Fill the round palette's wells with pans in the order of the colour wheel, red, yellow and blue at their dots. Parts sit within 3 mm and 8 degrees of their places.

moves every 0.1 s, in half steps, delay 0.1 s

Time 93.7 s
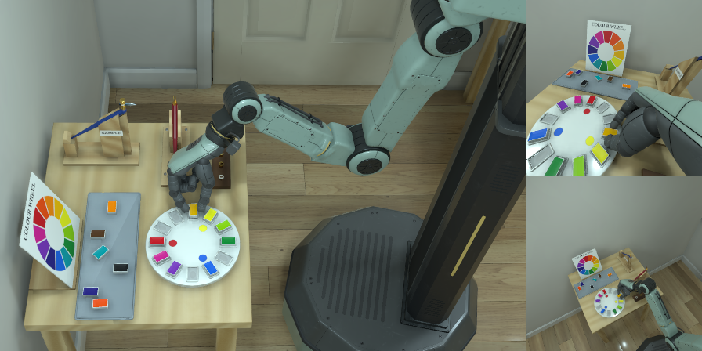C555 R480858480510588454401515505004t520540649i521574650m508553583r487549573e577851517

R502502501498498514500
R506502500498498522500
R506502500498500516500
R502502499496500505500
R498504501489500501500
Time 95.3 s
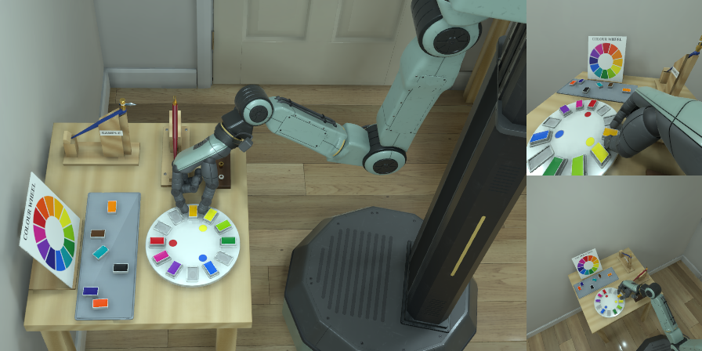C555 R480859481500583444400503504006t520538649i521575650m508553583r487549573e587852519

R500484500
R500478500i500501500m500500503r500499503
R498476499500502500500t500499500r500499505
R491482493498508499500
R481488486498516501500m500500503r500500503
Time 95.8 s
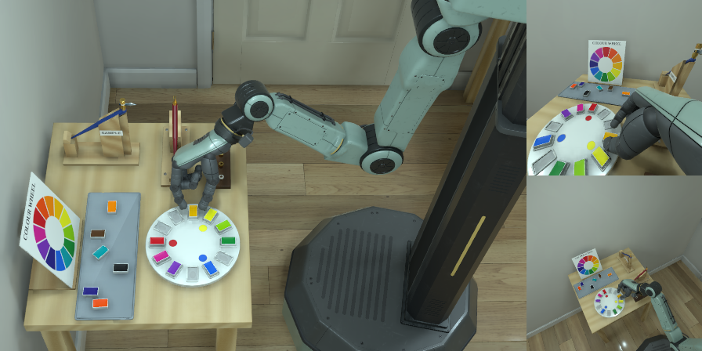C555 R480855481499583444400502505010t520535649i521577650m508553585r487548576e585852519

R463490475498524501500r500500502
R447492467497528503500m499500503
R435496459497530503500
R426500453495532503500m500500502
R423502450495532505500
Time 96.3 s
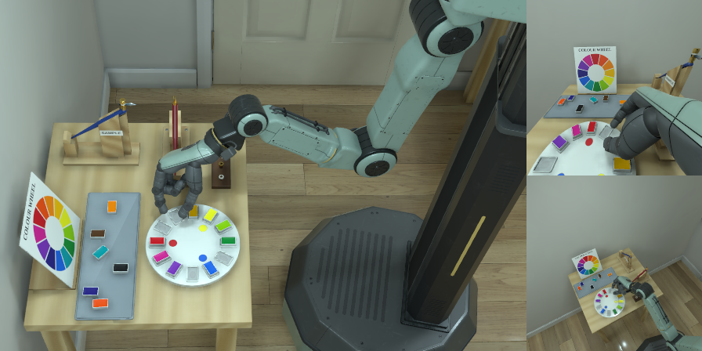C555 R470853474488581443403502524010t520535649i521577650m508552588r487548579e579851516

R423502450496532505500
R421502449496532505500
R423502450496532505500
R434508455497532503500
R448512463497530503500
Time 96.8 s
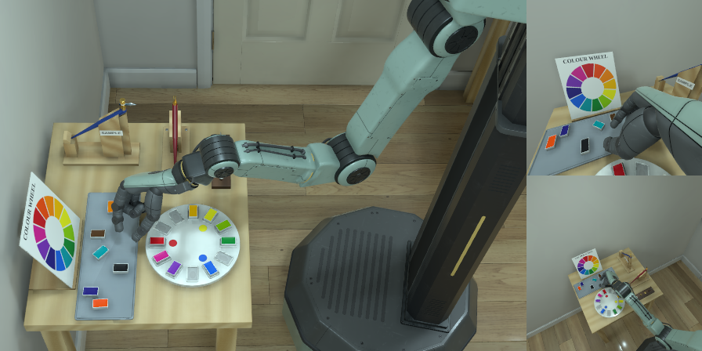C555 R445853459466578447416500554010t520535649i521577650m508552590r487548580e565846506

R463512475497524503500
R477510485497518503500
R489506493499510502500
hold
R500500500
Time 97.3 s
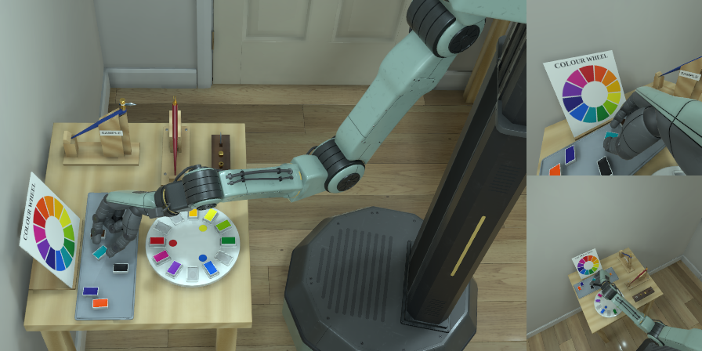C555 R436856453455576453428500569010t520535649i521577650m508552590r487548580e558842499

hold
hold
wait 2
R490510499
R482520499
R486524498
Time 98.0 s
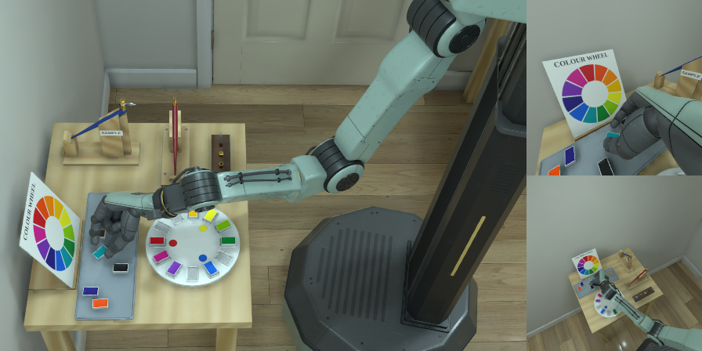C555 R435856453455576453428500569010t520535649i521577650m508552590r487548580e558842499

R496522499
R500518500
R500512500
hold
hold
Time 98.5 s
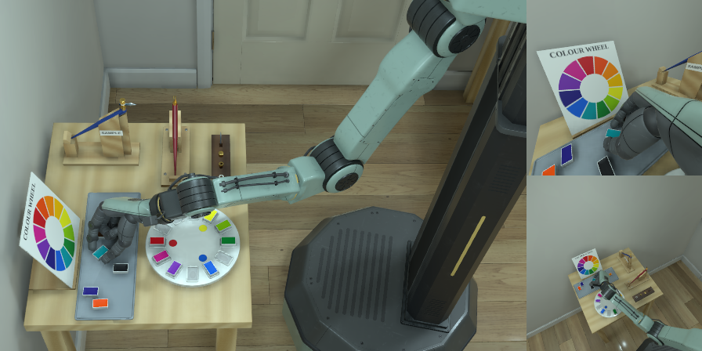C555 R433862453455576453428500569010t520535649i521577650m508552590r487548580e557842499

R502502501t500502500i500498500
Rt499506500i500495500
R500502500i500495500
Rt499506500i501495500
Rt499503499i500497499m500500499
Rt499504498i500496498m500500497r500500498
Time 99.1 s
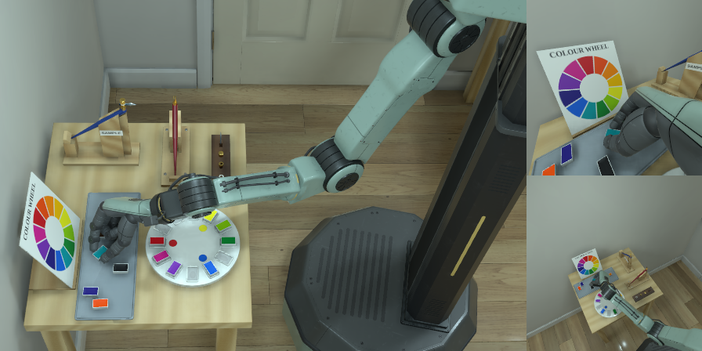C555 R433862453455576453428500569005t521538649i521574651m508552590r487548580e558842499

Rm500499496r500500496
R499494502m500500496
R499486502m500500496r500500497
R498476499
R501472498500498500500t501504499m500500498r500501498
